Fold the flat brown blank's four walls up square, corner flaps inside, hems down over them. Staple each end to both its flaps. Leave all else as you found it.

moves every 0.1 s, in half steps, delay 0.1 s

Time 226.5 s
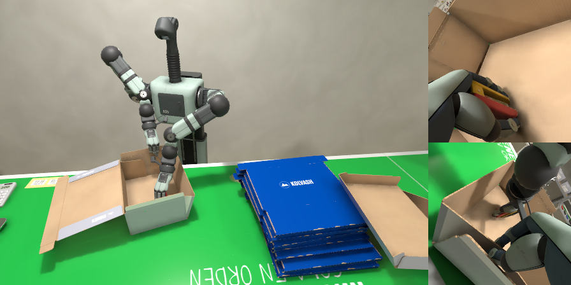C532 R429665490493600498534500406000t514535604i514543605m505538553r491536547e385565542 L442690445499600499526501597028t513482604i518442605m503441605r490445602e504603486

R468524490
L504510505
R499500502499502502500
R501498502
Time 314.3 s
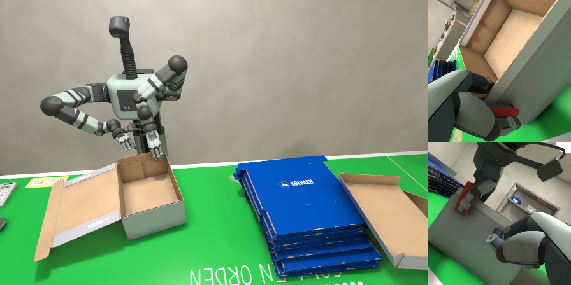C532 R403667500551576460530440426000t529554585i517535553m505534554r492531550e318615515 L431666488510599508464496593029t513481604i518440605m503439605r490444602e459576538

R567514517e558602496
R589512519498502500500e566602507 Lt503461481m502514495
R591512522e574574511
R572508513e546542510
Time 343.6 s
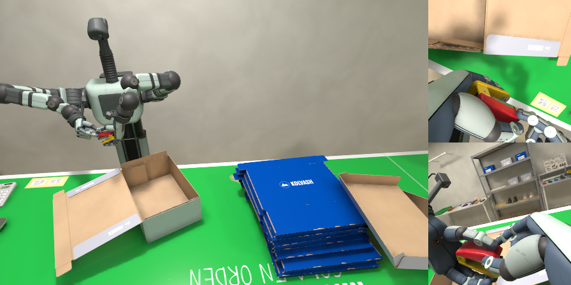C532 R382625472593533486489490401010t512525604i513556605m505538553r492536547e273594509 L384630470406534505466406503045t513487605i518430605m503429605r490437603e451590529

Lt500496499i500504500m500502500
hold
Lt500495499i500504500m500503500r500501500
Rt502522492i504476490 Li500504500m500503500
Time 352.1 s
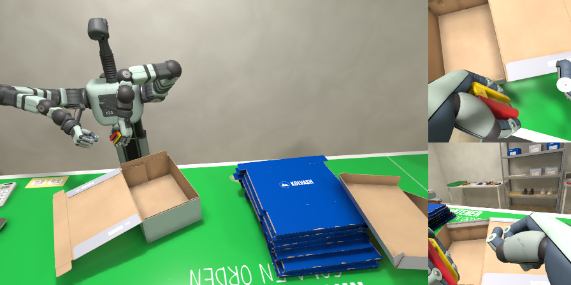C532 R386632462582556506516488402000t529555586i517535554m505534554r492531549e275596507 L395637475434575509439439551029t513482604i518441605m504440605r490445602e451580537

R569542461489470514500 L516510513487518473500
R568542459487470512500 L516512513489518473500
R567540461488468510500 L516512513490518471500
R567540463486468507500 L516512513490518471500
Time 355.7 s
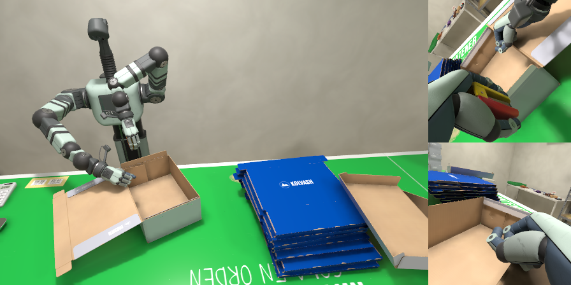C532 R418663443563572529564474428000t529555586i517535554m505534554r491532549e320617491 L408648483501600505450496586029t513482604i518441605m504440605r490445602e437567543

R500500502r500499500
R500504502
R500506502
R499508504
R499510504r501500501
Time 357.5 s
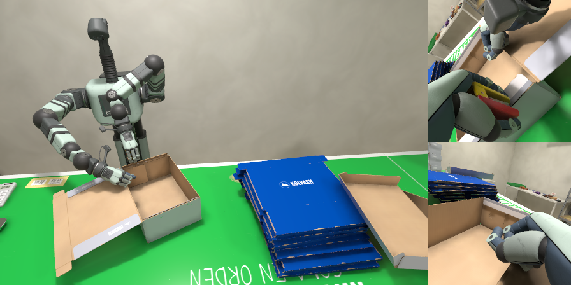C532 R418663442563572528564472428000t529555586i517535554m505534554r492532549e320618491 L408658472501600505450496586029t513482604i518441605m503441605r490445602e433574534

hold
Rr500500501
L502500500
L502502498
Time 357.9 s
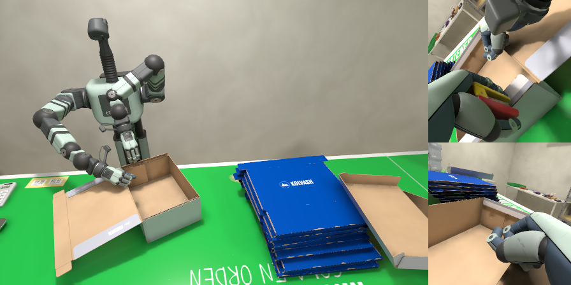C532 R418663442563573528564472428000t529555586i517535554m505534554r491532549e320618491 L408658472501600505450496586029t513482604i518441605m503441605r490445602e433574534

R499510504
Rr501500501
R499512504
hold
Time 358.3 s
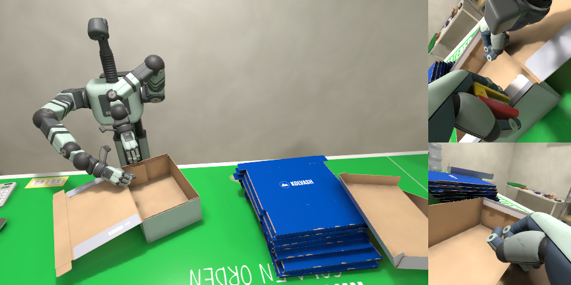C532 R418663442563572528564472428000t529555586i517535554m505534554r492532549e320618491 L409658471501600505450496586029t513482604i518441605m503440605r490445602e433574533

Lt500495499i500503499m500502499
R500512502 Lt500501500i500501500m500501500
Li500499500m500499500r500499500
Li500499500
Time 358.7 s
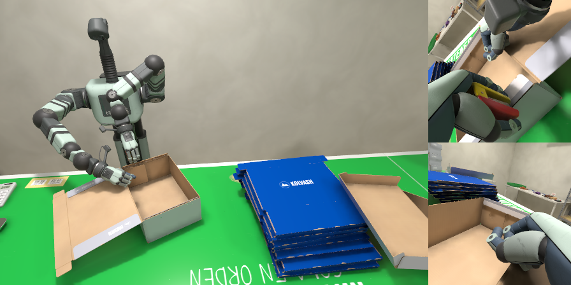C532 R418663442563573528564472429000t529555586i517535554m505534554r492531550e320618491 L409658471501600505450496586031t513484604i518440605m503440605r490445602e433574533

Lt500499500i500499500m500498500r500498500
Lt500499500i500499500r500498500
Rr500501500 Lt500501500i500497500m500496500r500496500
hold
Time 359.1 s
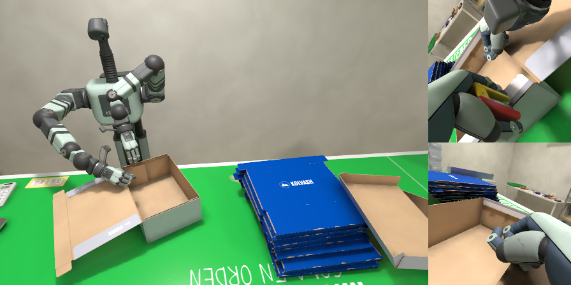C532 R418663442563573528564472429000t529555586i517535554m505534554r492531550e320618491 L409658472501600505450496586036t513487605i518438606m503438605r490443602e433574533

Lm500497500
Li500499500
Lt500496500i500502500m500501500
Rr500500501 Lm500501500r500502500
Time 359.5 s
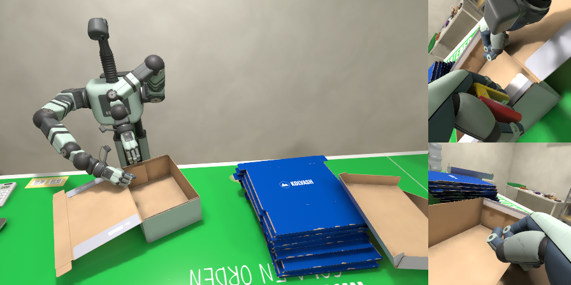C532 R418663442563573528564472428000t529555586i517535554m505534554r492532549e320618491 L408658472501600505450496587041t513489605i518435606m503435605r490440603e433574533

hold
hold
hold
L501502496
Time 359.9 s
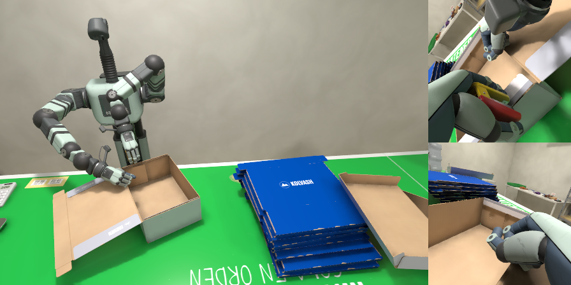C532 R418663442563573528564472428000t529555586i517535554m505534554r492532549e320618491 L409658471501600505450496586039t513487605i518436606m503435605r490442602e433574533

L501506494
hold
hold
L500500500
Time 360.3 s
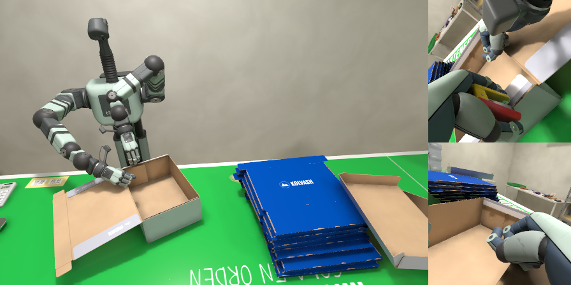C532 R418663442563573528564472428000t529555586i517535554m505534554r492532549e320618491 L409658471501600505450496586039t513487605i518437606m503435605r490442602e433574533

hold
Rr500499500 L500502500
L500506500
L500510500
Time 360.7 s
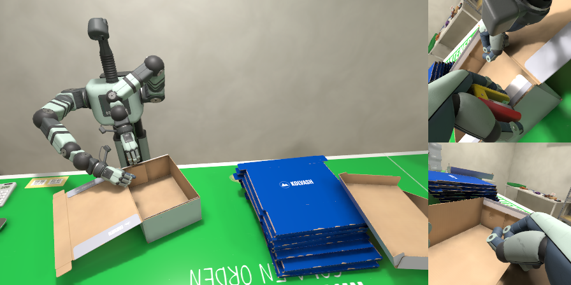C532 R418663442563573528564472428000t529555586i517535554m505534554r491531549e320618491 L409659470501600505450496586039t512487605i518437606m503435605r490442602e433574533

L500512502
Rr500501500 L500512502
L502512500
L502514502
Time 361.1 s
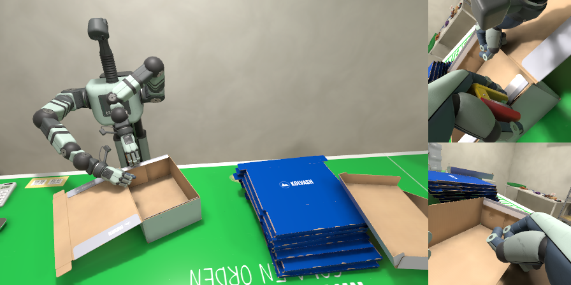C532 R418663442563573528564472428000t529555586i517535554m505534554r491531549e320618491 L408661470501600505450496587039t513487605i518436606m503435605r490442602e433575532

L502514502
hold
Rr501500500
hold
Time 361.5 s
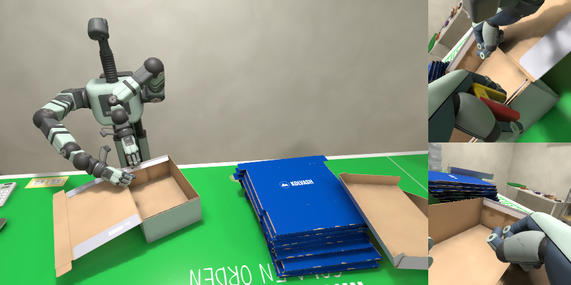C532 R418663442563572528564472429000t529555586i517535554m505534554r491532549e320618491 L409663470501600505450496587040t513487605i518435606m503434605r490442602e433576531

hold
hold
hold
Rr500500501
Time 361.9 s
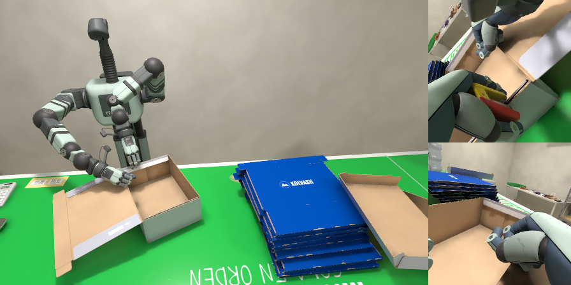C532 R418663442563573528564472429000t529555586i517535554m505534554r492532549e320618491 L409663470501600505450496587041t513487605i518434606m503434605r490442602e433576531

hold
hold
L500506502t501492499i499508499m500504499
L500512502t501484497i499512498m500506499
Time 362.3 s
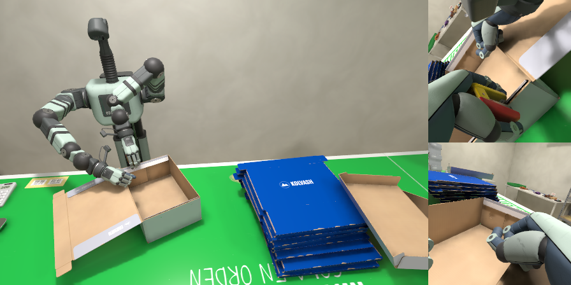C532 R418663442563573528564472428000t529555586i517535554m505534554r492531549e320618491 L409663470501600505450496587040t513487605i518434606m503434605r490442602e433576531

L500516502t502477494i499516496m500509498
L500516502t502482496i500514497m500507499
L500516502t501487497i500510498m500504499
Lt502475493i500517496m500508498
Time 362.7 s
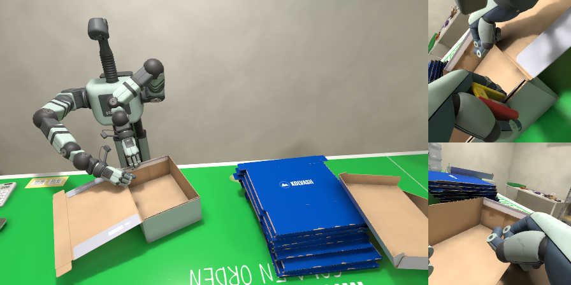C532 R418663442563573528564472428000t529555586i517535554m505534554r492532550e320618491 L409665470501600504450497587035t513484604i518437605m503436605r490442602e433577530

Lt504461484i499525492m500513496
Lt505460483i499526492
Lt505460482i499527491m501514496r500501500
Rr501501500
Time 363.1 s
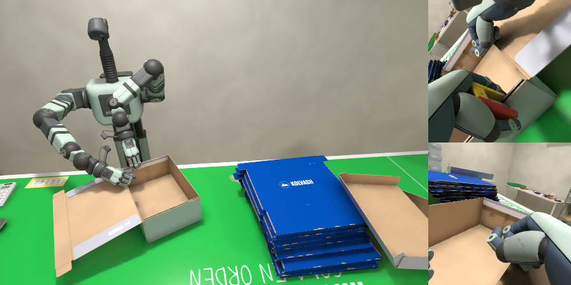C532 R418663442563573528564472428000t529555586i517535554m505534554r492531549e320618491 L409665470501600505450496587033t512482604i517437605m503437605r490442602e433578530

hold
L500500500
hold
hold
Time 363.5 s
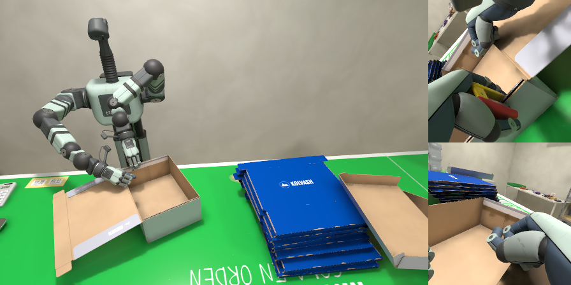C532 R418663442563573528564472429000t529555586i517535554m505534554r492532549e320618491 L409665470501600505450496587033t512482604i517438605m503437605r490443603e433578530

Rr500500501
hold
L500500500500500500500
Rr500500501
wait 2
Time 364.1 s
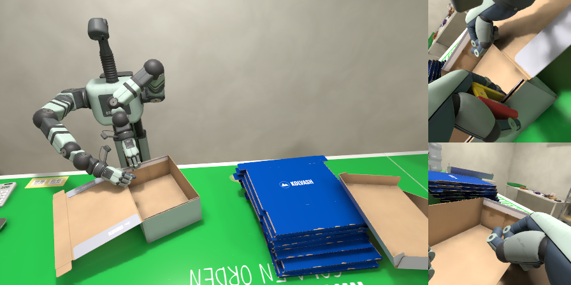C532 R418663442563573528564472428000t529555586i517535554m505534554r492532549e320618491 L409665470500600506450495587032t512482604i517438605m503437605r490443603e433578530

Rr500500501 L500500500500500500500
hold
hold
hold
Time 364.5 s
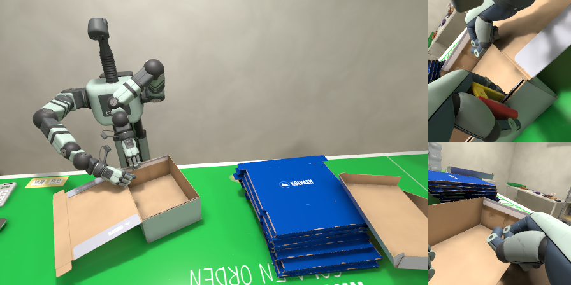C532 R418663442563573528564472428000t529555586i517535554m505534554r492532549e320618491 L409665470500600506450495587032t512482604i517438605m503437605r490443603e433578530

Lt503469489i500520494m500510497
Lt501489498i500507499m500503499
Lt500500499i500499500m501500500
Lt500499500m501500500r500499500
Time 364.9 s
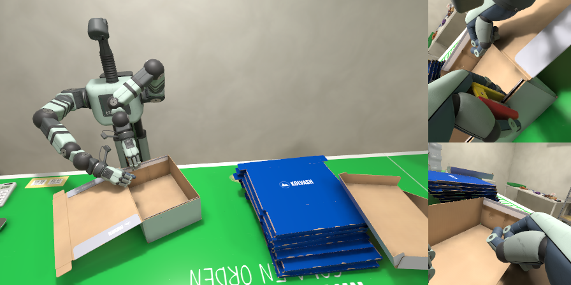C532 R418663442563573528564472428000t529555586i517535554m505534554r492532549e320618491 L409665470500600506450495587035t512484604i517437605m503437605r490443603e433578530

Lt500499500m500499500r500498500
Li499500500
Lt500500499i500498500m500498500r500497500
Lt501496500i501501500m500501500r500499500
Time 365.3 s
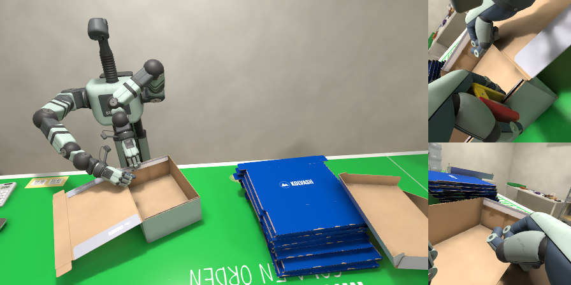C532 R418663442563572528564472428000t529555586i517535554m505534554r492532549e320618491 L409665470500600506450495587040t512487604i517435605m503434605r490441603e433578530

Rr499500500
Rr499500500 Lt500496500
Rr500501500
Rr501500500
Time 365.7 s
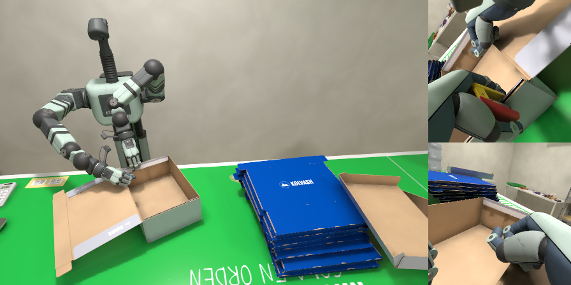C532 R418663442563573528564472428000t529555586i517535554m505534554r491531549e320618491 L409665470500600506450495587041t513487605i517434605m503434605r490440603e433578530

Rr501500500
hold
L499506504
L496518509498500498500
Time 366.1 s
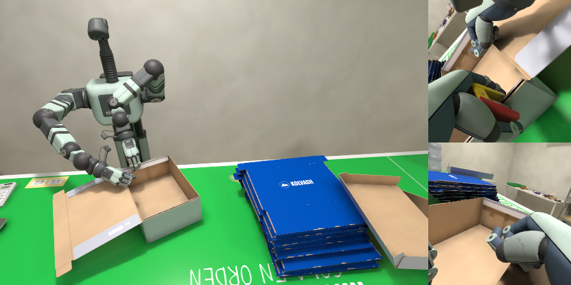C532 R418663442563573528564472428000t529555586i517535554m505534554r491531549e320618491 L409665470500600506450495587041t513487604i518434605m503434605r490440603e433578530

L496520509496498497500
L496512507
Rr501501501
hold
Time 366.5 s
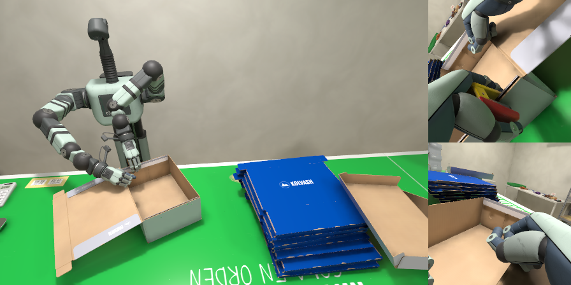C532 R418663442563572528564472428000t529555586i517535554m505534554r491531549e320618491 L408668470501600504449498586042t512487604i518432605m503432605r490440603e432578529

hold
Lt501488498i500510499m500507499r500501499
R499510504 L499506504t502474494i499518497m500511498r500503499
Lt504462485i499526493m500516496r500504499
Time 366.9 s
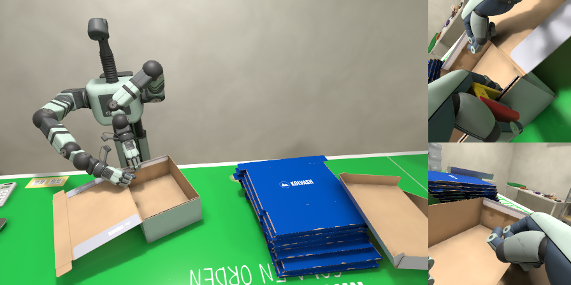C532 R418663442563573528564472428000t529555586i517535554m505534554r492532549e320618491 L408668470501600504450498586039t512485604i518433605m503433605r490440602e432579529

Rr500500502 Lt505459483i499527492r500505499
Lt505459482m501515496r500502500
Lr500499500
R498510502 Lr500497501
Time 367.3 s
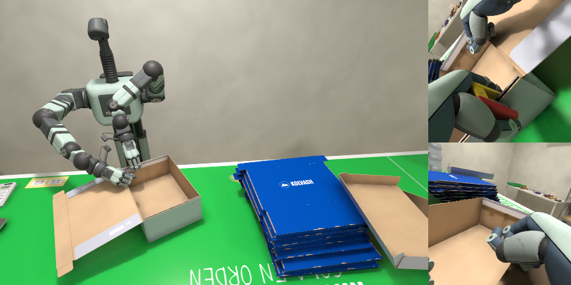C532 R418663443563573528564473428000t529555586i517535554m505534554r492532550e320618491 L408668470501600504450497586035t512483604i516436605m503435605r490444601e432579529

Lr500498500
Lr500501500
R489482496
R467452483
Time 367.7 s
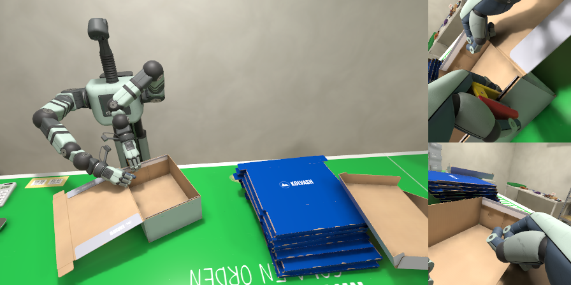C532 R418663442562573529564473428000t529555586i517535554m505534554r492532550e320618491 L408668471501600505450496586034t512483604i516436605m504436605r490442602e432579529

R448442483500502498500r500500499 Lt504460482m500512496r500499500
R434466495496504501500
R429484506491506502500 L500504502498500498500
R429488508489508502500 Li501523493r500501500
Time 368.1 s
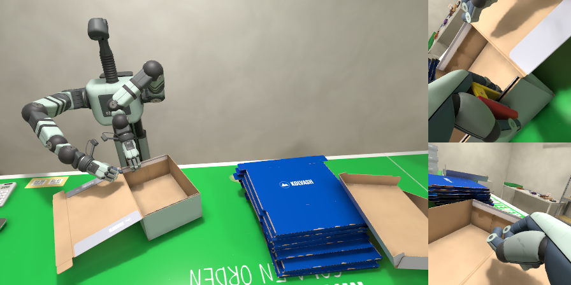C532 R406654440563574526563472427000t529555586i517535554m505534554r492532550e311611492 L408668471501600505450496586033t512483604i516437605m503437605r490442602e432578529

R429490508489506502500
R429490510489506502500
R433494519489508504500 Lr500499500
R443502537485510505500
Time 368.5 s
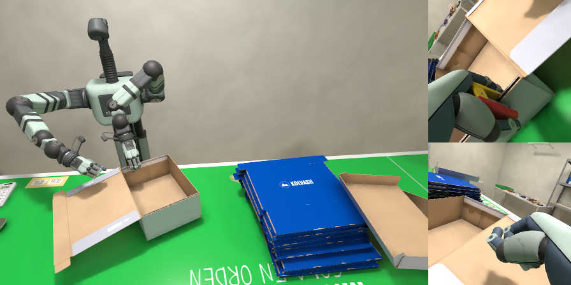C532 R390652442563576516559466426000t529555586i517535554m505534554r492532549e295605495 L408668471501600505450496586033t512483604i518437605m504437605r490443602e432578529

R451510551483512505500e433492527
R452512556483512505500 Lr500501500
R452510556483512505500
R452512556483512505500
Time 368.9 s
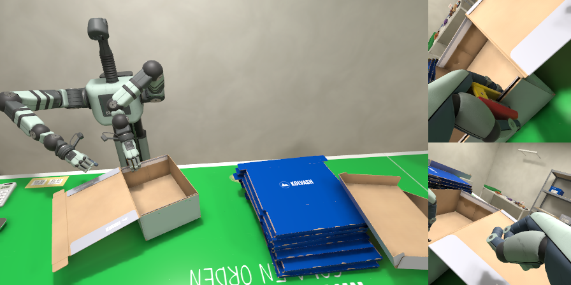C532 R379654452561579500553459426000t529555586i517535554m505534554r492532549e280602501 L408668471501600505450496586033t512483604i518437605m504437605r490443602e432578529

R468522557481514504500 Lt505460482r500499500
R498538559476516505500
R520550563474518507500
R526550564473518505500 Lr500501500
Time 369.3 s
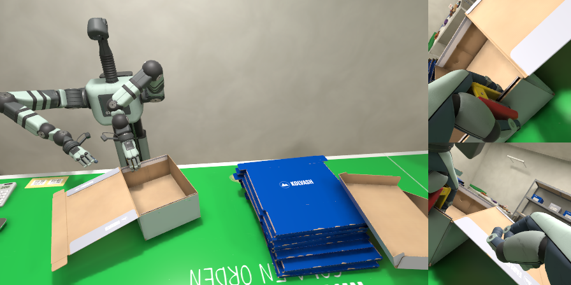C532 R374661464557579480546448428000t529555586i517535554m505534554r492532549e272604505 L408668471501600505450496586033t512483604i518437605m504437605r490442602e432579529

R534546564476516505500 L502504500
R554540558485512503500e575584452
R569532553489508502500e597590454
R571528551491506502500e609600467 Lt506460482r500499500
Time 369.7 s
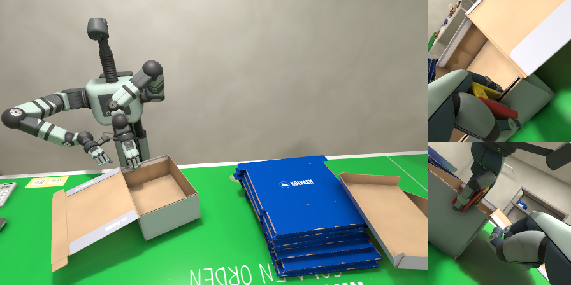C532 R385671478551577462540439431000t529555586i517535554m505534554r492532549e289624494 L408668471501600505450496586033t512483604i518437605m504437605r490443602e432579529

R570522545494504501500e609610484
R575514534496504499500e603580496
R574502517e577540501 Lr500501500
R555498491e520512502
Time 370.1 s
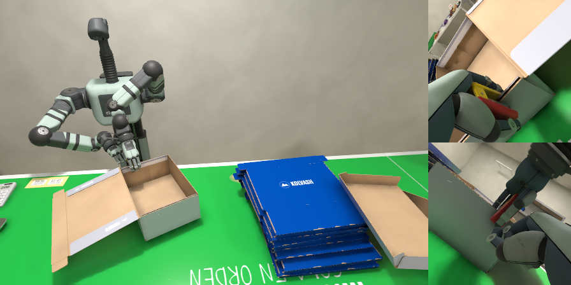C532 R399674485550576459539438432000t529555586i517535554m505534554r492532549e307639492 L408668471501600505450496586033t512483604i518437605m504437605r490442602e432579529

R528502473500500500500e477502501
R506502481 Lr500499500
hold
hold
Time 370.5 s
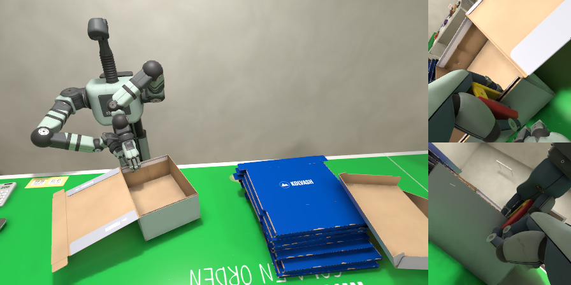C532 R405674481550576459539438432000t529555586i517535554m505534554r492532549e308641492 L408668471501600505450496586033t512483604i518437605m504437605r490442602e432579529

Lr500501500
hold
hold
R500502500 Lr500499500
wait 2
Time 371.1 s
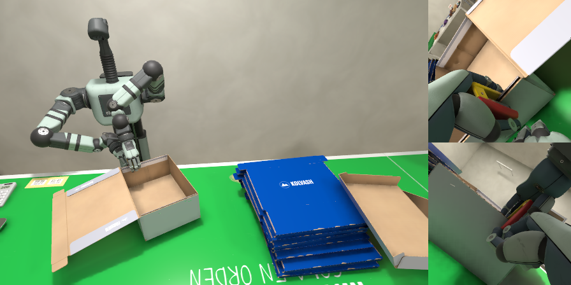C532 R405675481550576459539438432000t529555586i517535554m505534554r492532549e307641492 L408668471501600505450496587033t512483604i518437605m504437605r490442602e432579529

Lr500501500
R502500498
R503500495
R504500493 Lr500499500
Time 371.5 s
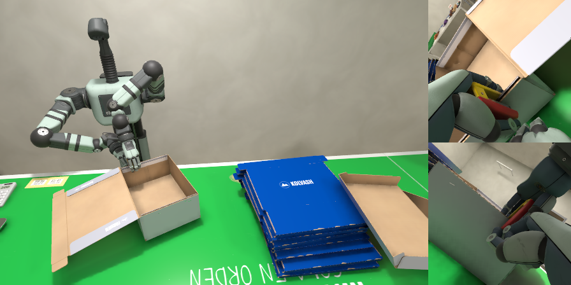C532 R406675480550576459539438432000t529555586i517535554m505533553r492532549e307641492 L408668471501600505450496587033t512483604i518437605m504437605r490443602e432579529

R506502493
R508502491
R510500492 Lr500501500
R508500491m500501502
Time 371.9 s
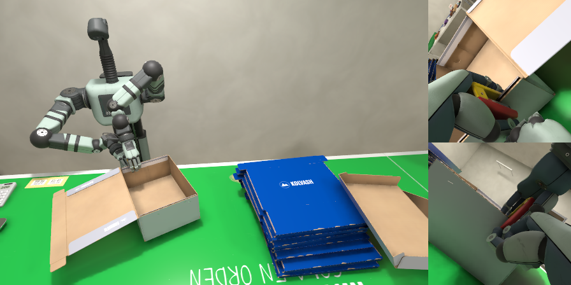C532 R406675478550576459539437432000t529555586i517535553m505533552r492532549e306642493 L409668470501600505450496586033t511482604i518437605m504436605r490442602e432579529

R508500489
R506500489 Lt507462482i498525492m500514496
R507500487i500501501
R509500486m500502503 Lt506463482i500524493m500512497r500500499
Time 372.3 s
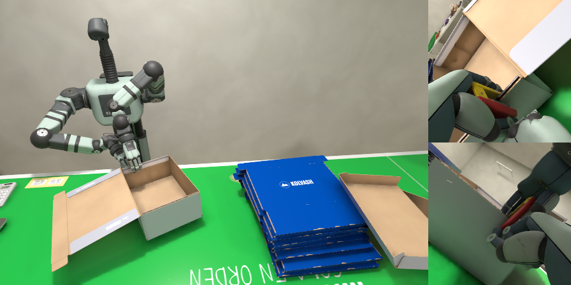C532 R407675476551576458539437433000t529555586i517534553m505533552r492532549e307642493 L409668470501600505450497586028t512478604i516437605m503437605r490442602e432579529

R509498486
R509498486
R509498484m499502503 Lr500504499
R509500484i501502502m499502504
